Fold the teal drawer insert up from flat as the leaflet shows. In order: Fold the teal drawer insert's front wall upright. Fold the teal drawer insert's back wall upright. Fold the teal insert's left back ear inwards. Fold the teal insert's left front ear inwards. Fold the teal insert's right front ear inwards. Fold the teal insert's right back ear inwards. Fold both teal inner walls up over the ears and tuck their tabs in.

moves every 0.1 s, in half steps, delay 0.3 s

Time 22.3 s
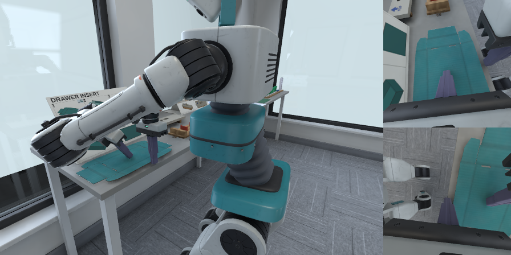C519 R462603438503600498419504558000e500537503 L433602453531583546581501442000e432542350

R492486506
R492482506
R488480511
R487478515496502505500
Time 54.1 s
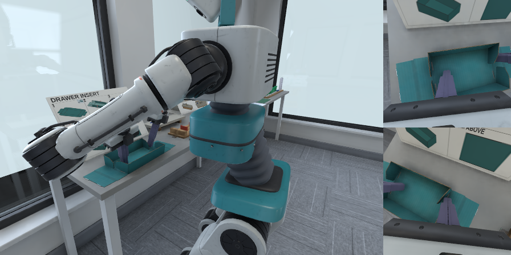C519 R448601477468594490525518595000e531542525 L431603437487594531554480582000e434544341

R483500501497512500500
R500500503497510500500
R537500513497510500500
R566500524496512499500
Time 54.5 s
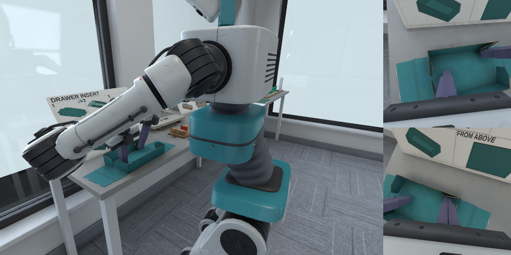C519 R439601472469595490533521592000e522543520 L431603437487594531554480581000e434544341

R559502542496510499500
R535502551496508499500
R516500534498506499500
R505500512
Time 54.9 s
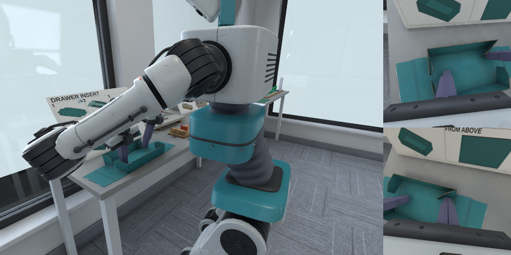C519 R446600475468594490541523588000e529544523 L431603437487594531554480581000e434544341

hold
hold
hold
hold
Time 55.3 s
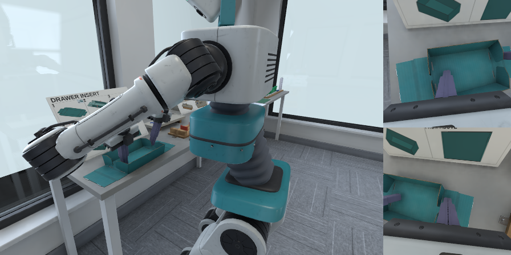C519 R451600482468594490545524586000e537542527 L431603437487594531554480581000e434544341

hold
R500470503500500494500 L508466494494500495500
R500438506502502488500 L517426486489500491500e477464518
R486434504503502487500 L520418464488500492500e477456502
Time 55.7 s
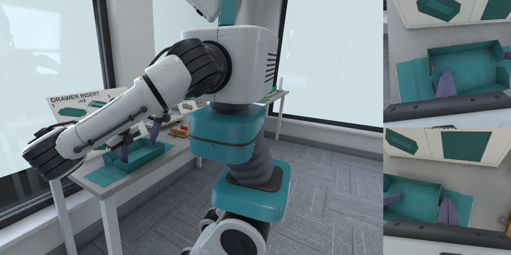C519 R451600483468594490545524586000e537542527 L431603437487594531554480581000e434544341

R470450501504502485500 L518436439485500493500
R463478495504502485500 L515474426486500491500
R465504492505502488500 L514506428489500491500
R486518491 L504520459492500494500
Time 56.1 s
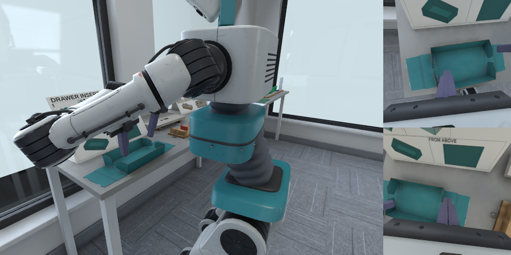C519 R448589483476597492548519586000e530538527 L435589432492597524553484583000e431538343

R508520491501500498500 L490522494
R517520489 L483520514
R520518483 L480518517
R518516481 L481516516
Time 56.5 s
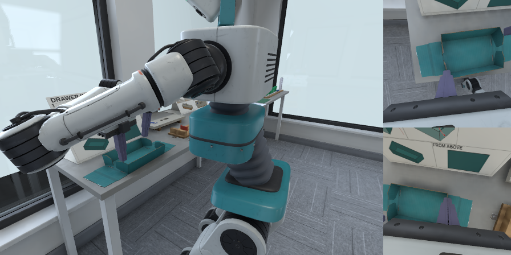C519 R444590481483598495550513586000e519536522 L437589420497598518552486584000e432536334

R517514486 L486514514
R509508492 L492510509
R500502497 L499504502
R489484504 L510488495
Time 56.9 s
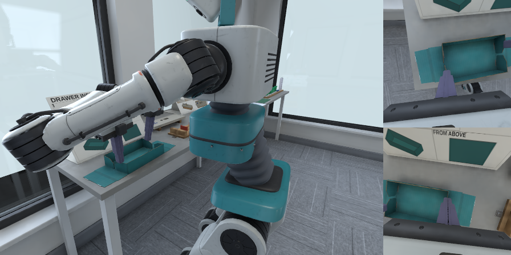C519 R448593478483598495550513586000e521539522 L432593424497598518553486584000e431537337

R486470514 L512474486
R515482531504500493500 L483484470494498500500
R551508545506502487500 L449506455484498500500
R565520553506502484500 L436520449480498499500
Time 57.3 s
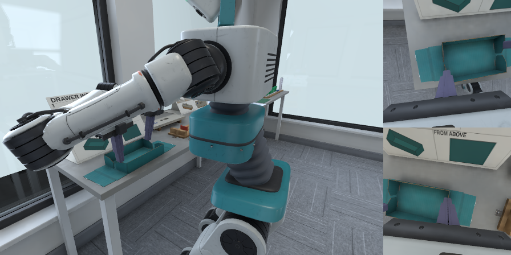C519 R447591478483598495550513586000e521539522 L433591424498598517553486584000e431537338

R567522551507500482500 L436524449482500500500
R562530550509500484500 L439530448484500500500
R554538548507500485500 L445536451486500501500
R540534539505500488500 L459534462489500501500
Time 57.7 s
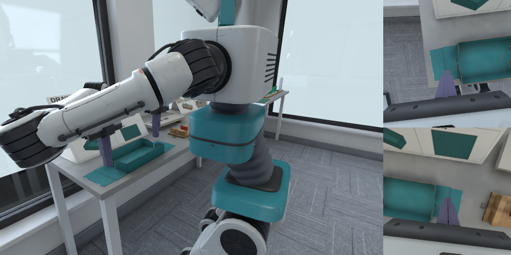C519 R456592487491600499551506586000e526536526 L425592415498600508551494586000e431534335

R528526529504502493500 L472528474492500501500
R515516513 L486516486
hold
hold
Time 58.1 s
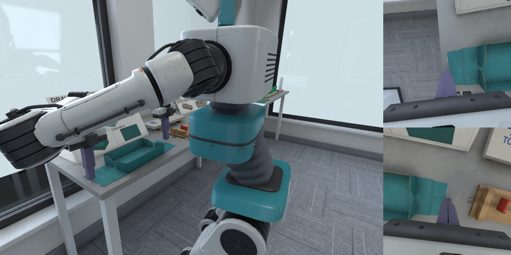C519 R468600498502600504551495586000e533536529 L412600404498600497552504586000e431533333

hold
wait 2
R503508500 L497508503
R505516497500502500500 L495516506499502502500
R504518495 L498518506
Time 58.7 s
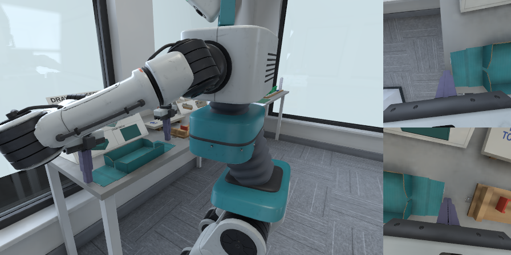C519 R469601499503600505552494585000e535536529 L411601403498600496552505585000e431533333

R500512497 L502512504500502500500
R498506496 L505506504
R495504493 L505504507
R493504489 L508504512
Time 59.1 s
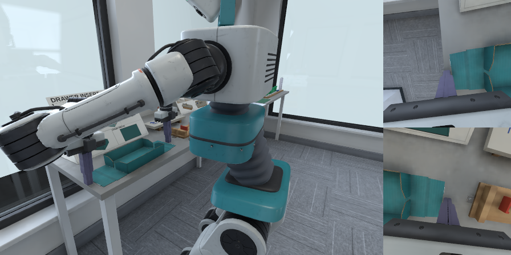C519 R470604499503600505553494585000e535538529 L411604404497600495552506585000e431534334

R492504488 L508504512
R493504489 L508504509
hold
hold
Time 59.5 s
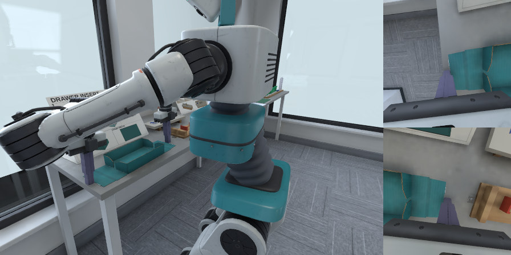C519 R469604498503600505553494585000e534538528 L411604405497600495553506585000e431535335

R495500493 L505500507
R496496492 L506496508
R495490490 L506490508
R493484489 L508484509
R492482488 L508482512
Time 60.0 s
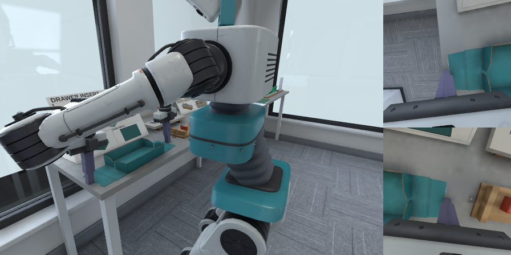C519 R469604498504600506553493585000e533538528 L411604405497600494552507585000e431535336

R490480487 L510482516
R489480485 L510482516
R490482484 L510482516
R490488484 L510488516
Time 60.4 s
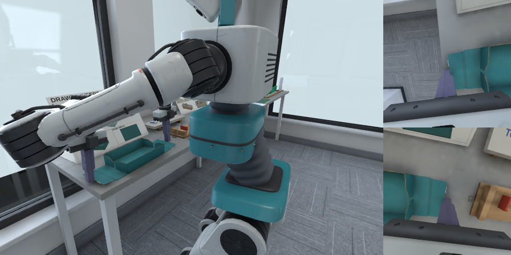C519 R469601497504600506553493585000e533537528 L412601405497600494552507585000e430534336

R492494485496500502500 L510492513
hold
R495502490
hold
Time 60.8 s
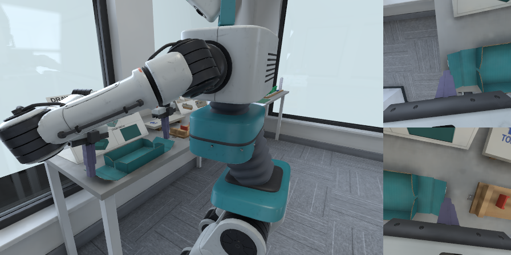C519 R468598496504600506553493585000e531536528 L413598406497600494553507585000e430533337

hold
R498500496 L500500503
R503500503 L497500495
R510510513495500503500 L490508484505500497500
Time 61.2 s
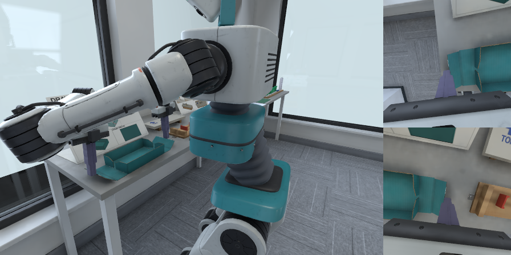C519 R468597495504600506553493584000e530536528 L413597407497600494553507585000e430533337

R515520523493500505500 L485520477508500496500
R513534519493500505500 L487534481507500495500
R505540510495500503500 L495542493505500497500
R498528499 L500528503
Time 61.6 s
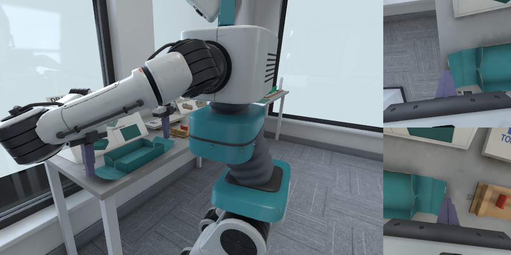C519 R469598497503600504553495585000e533536529 L412598405498600496553505585000e430533335

R493508489 L506508508500500500500
R490502484 L508502515
R490502484 L511502517
R493498489 L508500512
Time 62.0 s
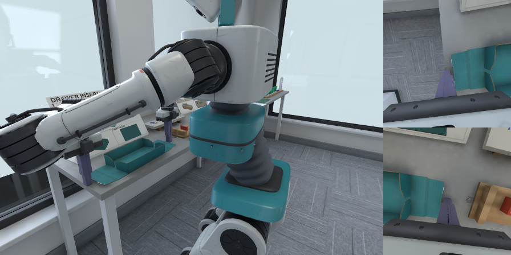C519 R470604499501600501553499585000e538538530 L410604403500600500553500585000e432535331

R495494493499500502500 L506496508
R495488493493500505500 L506488508507500495500
R495482493489500507500 L507480511512500492500
R495478490488500508500 L507478511514502493500
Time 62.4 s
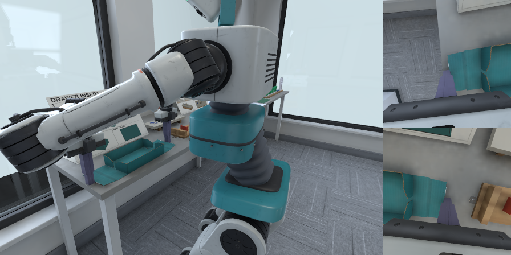C519 R469604497501600501553499585000e536538529 L411604405500600499553501585000e432535333

R495478488487500510500 L508476512514502493500
R493478486487500510500 L510478513513500490500
R492480485488500508500 L510480516513500490500
R489484485488500508500 L510486516512500492500
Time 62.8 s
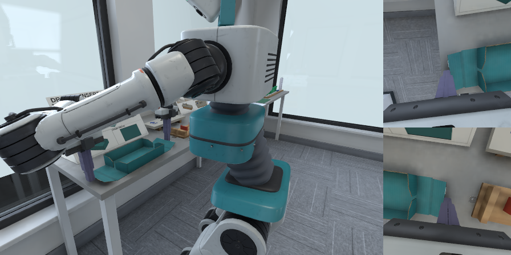C519 R469601496497600495553506585000e539537530 L412601406503600505553494585000e432534331

R487490484488500508500 L511490517512500492500
R487494481489500507500 L513494519511500493500
R485494477489500507500 L516494521509500492500
R482480472484500510500 L518480525515500489500
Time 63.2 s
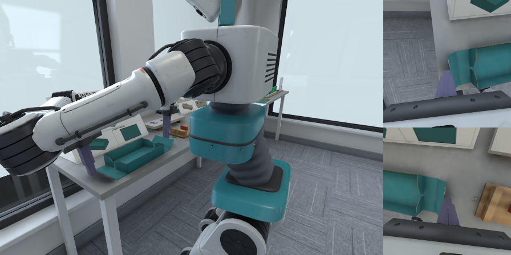C519 R467596494491599486552517584000e542536531 L414596408509599514552483584000e433533328

R480464468477500515500 L520462532523500485500
R475462461473500516500 L525460539527500484500
R471470454473500516500 L531470547527500484500
R466484450476500516500 L534484552524500484500
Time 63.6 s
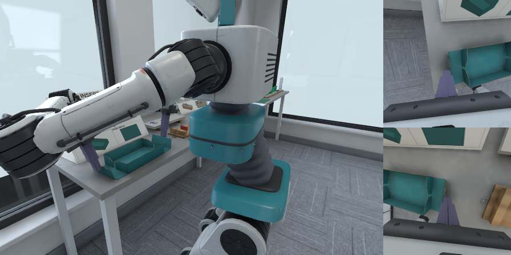C519 R464594489485596476551528581000e544537531 L417594413515596523550472582000e433534327

R466494448481500513500 L534496552519500487500
R472504455 L528506545
R477508468 L520508532
R489506483 L510504516
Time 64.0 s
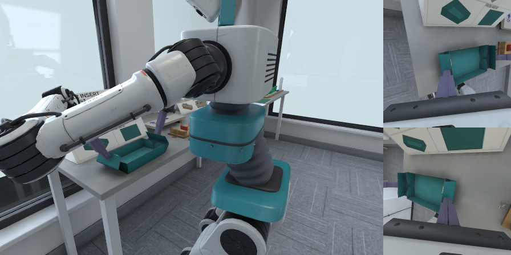C519 R458587479474587458546549574000e546539531 L423587423526587542546451574000e435536326

L503502505
hold
hold
R498506490513500490500 L508506506487500510500
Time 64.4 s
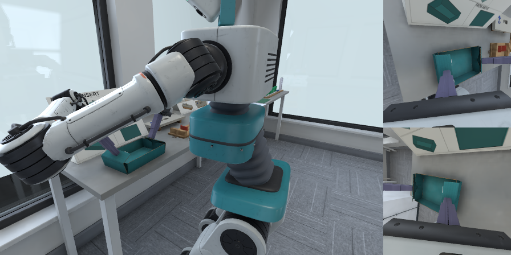C519 R453588472472585455545553572000e541542528 L427588431528585545544447572000e434538330

R493510481527500484500 L515510513473500516500
R493514484532500480500 L514514512469500518500
R496516492531500479500 L508516506470500520500
R498518496530500480500 L505518504470502520500
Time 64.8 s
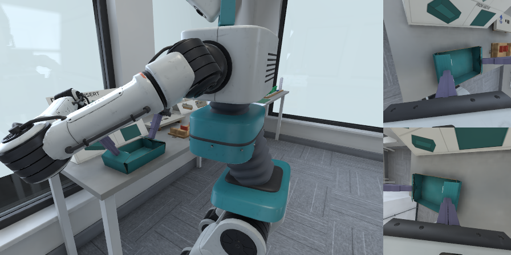C519 R453588471474587458546549574000e538541528 L428588431526587542546451574000e433538332

R498518499524500484500 L502518501473500516500
R500516500513500490500 L500516500484500510500
R500516500 L500514500
R500514500 L500514500
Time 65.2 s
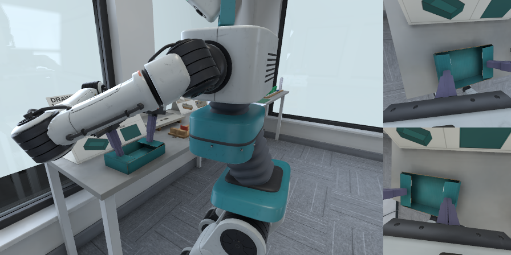C519 R452591468488597481552523583000e521539522 L430591433513597520551477583000e429536346

R500514500 L500514503
R500510500
L500504500
hold
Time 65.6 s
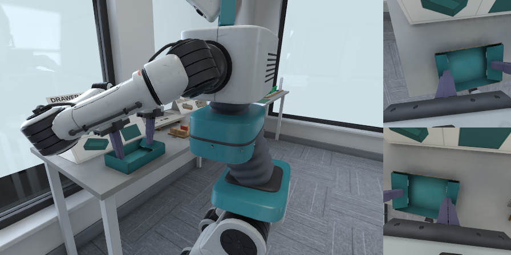C519 R452594468492599487552515584000e518539520 L430594433508599512552485584000e429536350

hold
R500512500499500502500 L500510500503500500500
R500522500 L500520500504500498500
R500526500499498502500 L500526500
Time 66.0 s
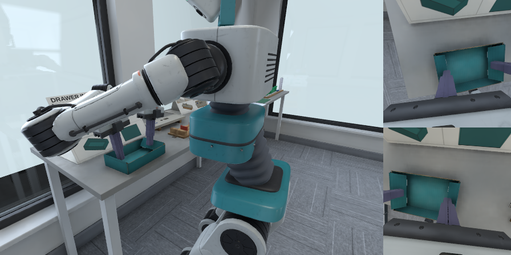C519 R452595468492599487552515584000e518539520 L430595433508599513552485584000e429536350

R502524501 L498526499
R503518503505500497500 L497518497495500503500
R503512505511502493500 L495512496489500507500
R505508512513502490500 L492508491485500508500
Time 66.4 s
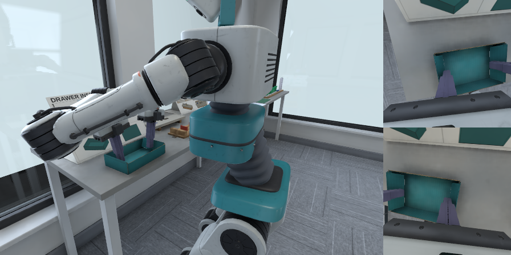C519 R452598468491599486552517584000e519541520 L430598433509599515552483584000e430538349

R510506516516500487500 L489504485483500511500
R510502516516500490500 L489502483485500511500
R510498516511500493500 L489500485491498508500
R505498512505500497500 L493500489495498503500
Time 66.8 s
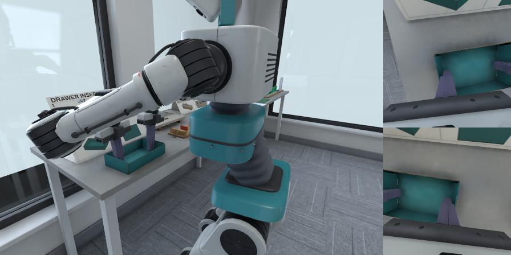C519 R452601469495600492553509584000e517541518 L430601433506600508553490584000e430538352

L494500492496500502500
hold
hold
R504500508
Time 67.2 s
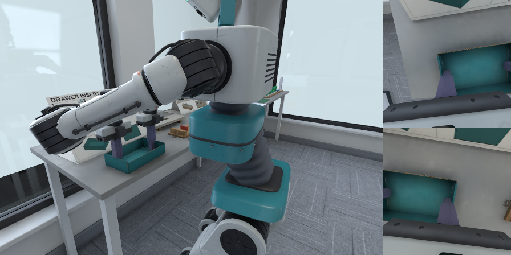C519 R454601471500600499552501585000e514540516 L429601431501600501553499585000e429537355

hold
hold
R502504507 L495502496
R500506506 L497506497
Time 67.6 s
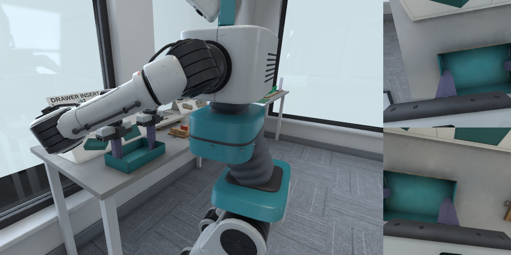C519 R454601471500600499552501585000e514540516 L428601430501600501553499585000e429537355

R500510503 L498510499
R500514503 L498512499
R500518503 L498518499
R500520503 L498520499
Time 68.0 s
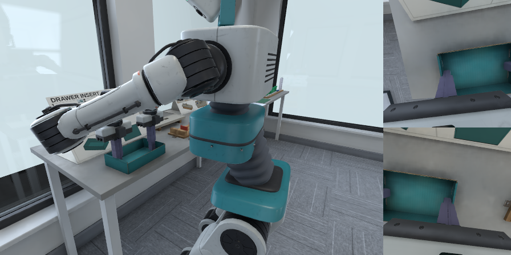C519 R454602471500600499553501585000e514540516 L428602431500600500553500585000e429537355

R500522503 L500522500
R499520502 L500520500
hold
hold
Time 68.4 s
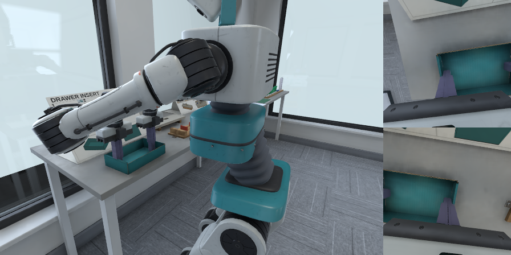C519 R454603471500600500553500585000e514541516 L428603431500600500553500585000e430538356

R500508500 L500508500
R498496499 L502496501
R497494497 L503494503
hold
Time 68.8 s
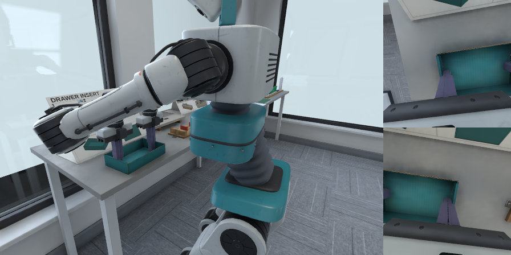C519 R453603471500600501553500585000e513541515 L428603431499600500553501585000e430538356

hold
hold
R498492496495500503500 L502492504505500497500
R495480490490500505500 L505480510511500493500
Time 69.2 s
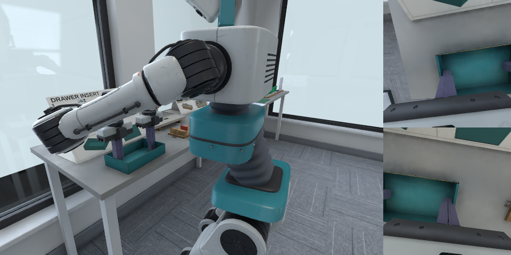C519 R453602471500600500553500585000e513540515 L429602431500600499553500585000e429538356

R495452493489500507500 L506450508511500493500
R500424497489500509500 L503424500511500493500
R515416507492500512500 L499418483514500496500
R531424516494500513540 L498424465516500500540
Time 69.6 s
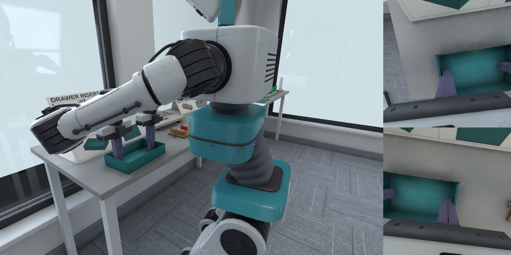C519 R453600469498600497553504585000e514540516 L429600432502600504553496585000e429537355

R546434523496498517540 L499434449517502504540
R555442528497498519540 L496442439519502506540
R558444531499498520540 L495444435519502506540
R556446529499498517540 L496446436518502507540
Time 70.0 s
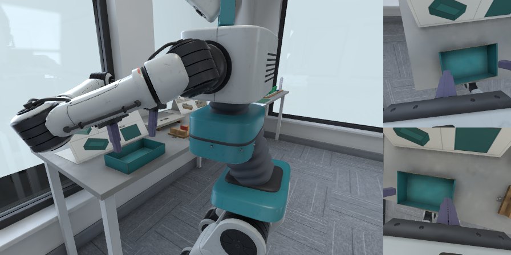C519 R455585470490599491552513584000e520535523 L429585430505599513553487584000e428532345

R545458525498500514540 L499458449513500506540
R531470516499500510540 L498472465509500502540
R516486509499500504540 L497486482504502501540
R505498504500500500540
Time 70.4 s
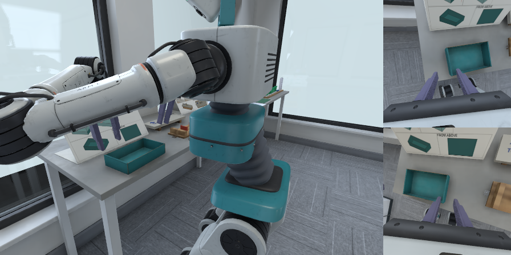C519 R468570478474596489547523585040e539530533 L429570414499596529555476580069e432526323

R499502502501500498540 L500500500
R498500499500500500540
R500500500500500500540
R502500501500500500540
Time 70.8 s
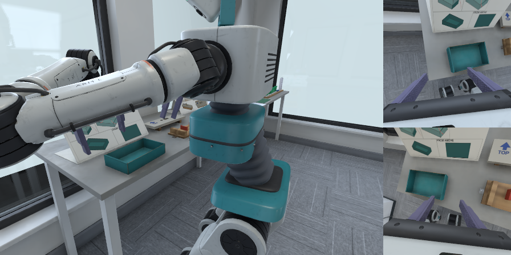C519 R473566480469594488546526585080e547527535 L429566410497594534556474579128e436523315

R500500500500500500525
hold
hold
hold
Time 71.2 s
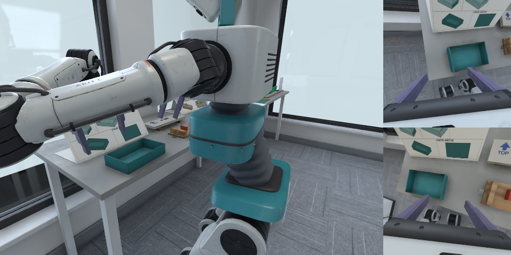C519 R473566480469594488546526585120e546527535 L429566410497594533556474579128e436523315

hold
hold
hold
hold
